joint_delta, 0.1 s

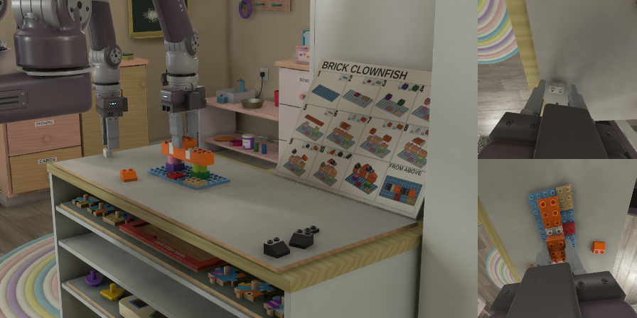R joints -27 42 35 74 0 29 115, 447 6 95, 0 0 -100, -100 -4 0, 31. L joints 16 47 30 93 0 10 -32, 409 290 47, 0 0 -100, -26 -96 0, 46. Torso joints 797. Base. Camera -455 -1345 472, 60 76 -25, 79 -62 -1

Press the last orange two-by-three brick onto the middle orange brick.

R499498501502499498502515 L500523505484502486498500 B500500500
